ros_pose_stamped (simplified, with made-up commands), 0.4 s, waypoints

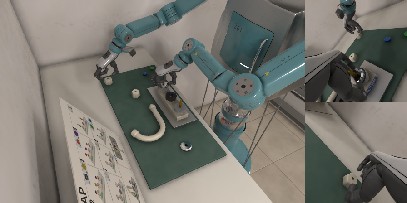R 584 -317 841, 0 0 -100, 99 11 0, 26, tips 16 18 106, 16 75 108, 6 44 74. L 378 -137 864, 0 0 -100, -94 35 0, 25, tips 16 -19 107, 17 -73 108, 6 -45 63. Base. Camera 754 497 1480, -33 -64 -70, -90 43 3
right_pose: {position: {x: 0.5843, y: -0.3168, z: 0.8409}, orientation: {x: 0.665, y: 0.746, z: 0.001, w: 0.003}}
right_gripper: {position: 0.0263}
right_thumb: {thumb_x: 0.0163, thumb_y: 0.0181, thumb_z: 0.1065}
right_index: {index_x: 0.0162, index_y: 0.0753, index_z: 0.1076}
right_middle: {middle_x: 0.0059, middle_y: 0.0435, middle_z: 0.0745}
left_pose: {position: {x: 0.3781, y: -0.1368, z: 0.8640}, orientation: {x: 0.572, y: -0.820, z: 0.000, w: 0.003}}
left_gripper: {position: 0.0248}
left_thumb: {thumb_x: 0.0164, thumb_y: -0.0193, thumb_z: 0.1071}
left_index: {index_x: 0.0167, index_y: -0.0732, index_z: 0.1078}
left_middle: {middle_x: 0.0063, middle_y: -0.0450, middle_z: 0.0626}
base: {forward: 0.0000, left: 0.0000, turn_left: 0.000}

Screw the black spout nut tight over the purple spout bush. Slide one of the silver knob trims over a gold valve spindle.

right_pose: {position: {x: 0.5841, y: -0.3170, z: 0.8407}, orientation: {x: 0.665, y: 0.746, z: 0.001, w: 0.003}}
right_gripper: {position: 0.0269}
right_thumb: {thumb_x: 0.0163, thumb_y: 0.0179, thumb_z: 0.1066}
right_index: {index_x: 0.0162, index_y: 0.0749, index_z: 0.1071}
right_middle: {middle_x: 0.0062, middle_y: 0.0437, middle_z: 0.0749}
left_pose: {position: {x: 0.3792, y: -0.1333, z: 0.8776}, orientation: {x: 0.571, y: -0.821, z: 0.001, w: -0.002}}
left_gripper: {position: 0.0308}
left_thumb: {thumb_x: 0.0160, thumb_y: -0.0162, thumb_z: 0.1072}
left_index: {index_x: 0.0161, index_y: -0.0784, index_z: 0.1078}
left_middle: {middle_x: 0.0063, middle_y: -0.0445, middle_z: 0.0676}
base: {forward: -0.0006, left: 0.0000, turn_left: 0.000}
